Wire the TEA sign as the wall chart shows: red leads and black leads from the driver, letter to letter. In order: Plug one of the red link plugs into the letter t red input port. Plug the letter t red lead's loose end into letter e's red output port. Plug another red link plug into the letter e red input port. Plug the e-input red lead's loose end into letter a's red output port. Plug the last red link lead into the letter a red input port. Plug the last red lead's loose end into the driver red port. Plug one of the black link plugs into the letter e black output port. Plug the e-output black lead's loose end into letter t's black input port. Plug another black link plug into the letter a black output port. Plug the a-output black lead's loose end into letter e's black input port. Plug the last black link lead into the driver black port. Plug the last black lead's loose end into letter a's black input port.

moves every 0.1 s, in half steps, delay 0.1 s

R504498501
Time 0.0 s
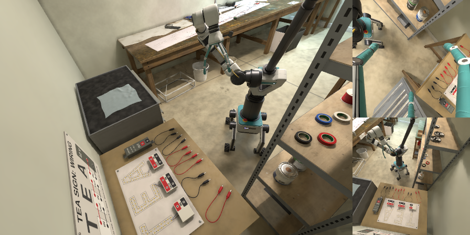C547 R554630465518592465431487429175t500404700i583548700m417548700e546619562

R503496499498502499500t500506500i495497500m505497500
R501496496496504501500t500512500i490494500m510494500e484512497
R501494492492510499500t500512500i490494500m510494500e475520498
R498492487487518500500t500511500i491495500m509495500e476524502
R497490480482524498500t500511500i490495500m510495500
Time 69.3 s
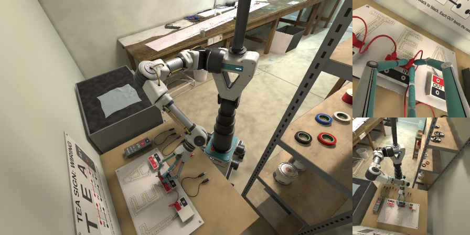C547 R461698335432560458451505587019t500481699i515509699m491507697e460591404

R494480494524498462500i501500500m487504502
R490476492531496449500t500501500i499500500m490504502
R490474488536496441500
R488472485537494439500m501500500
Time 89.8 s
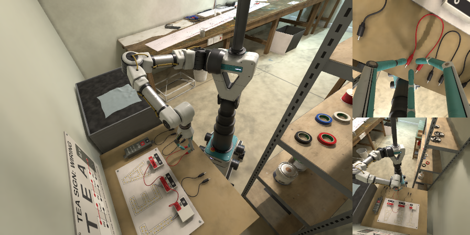C547 R495699376499600500455500589026t500480699i517510699m483509699e437592434

R506502502
hold
hold
R502506501
R502514501
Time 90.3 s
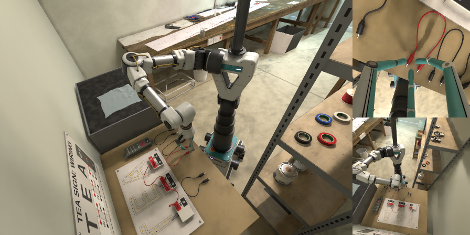C547 R496700376500600500455500589026t500480699i517510699m483509699e438593433

R502526501501498498500
R502534501
R502532501
R501526498
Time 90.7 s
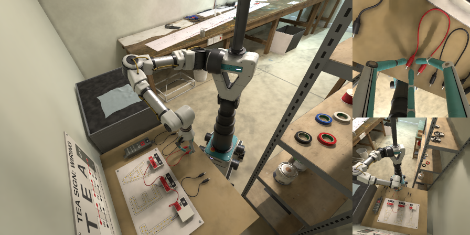C547 R496705376501600500454500589026t500480699i517510699m483509699e437595432

R503514499
hold
hold
Rt500502500i499499500m502499500
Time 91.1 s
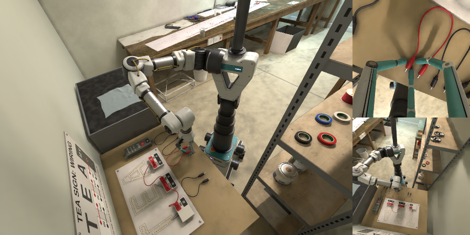C547 R496707376501600500454500589026t500481699i516510699m483510699e437597432

Rt500504500i497498500m504498500
hold
Rt500504500m504498500
Rt500504500i497498500m504498500
Rt500504500
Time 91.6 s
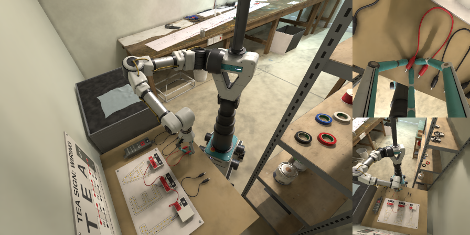C547 R496707376501600500454500589020t500484699i514509699m486508699e437597431

Rt500501500i500499500m500499500
Rt500505498i495497498m506496498
Rt500510496i489493495m512492495
Rt500513496i486491495m515490494
R499502502503500499500t500512496i490492496m511491495
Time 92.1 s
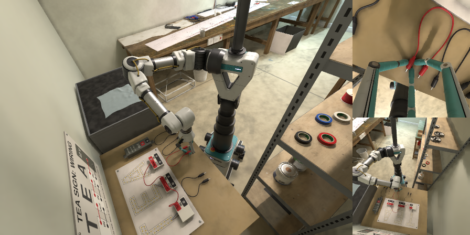C547 R496707376501600500454500589014t500486699i510508698m490508698e437597432

R497502501508500488500i495492497m505491497
R494502498515500476500i497492498m504491497
R491504497519500464500i493493496m508492496
R491504497520500461500
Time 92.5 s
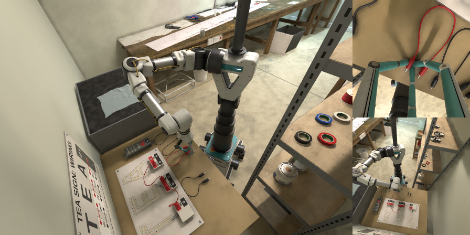C547 R496707376507600504454500589008t500486699i506507697m494507697e436599433

R491506497520500461500
R491506497522500461500
R492508497520500461500e497554503
R492508497521500459500
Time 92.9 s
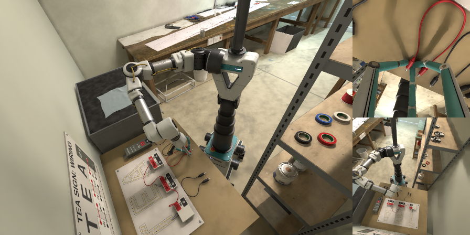C547 R495707376530594516454500589008t500486698i505507696m495507697e433609438

R492510497521500459500
R494510498520500462500
R496508499514500473500i495492498
hold
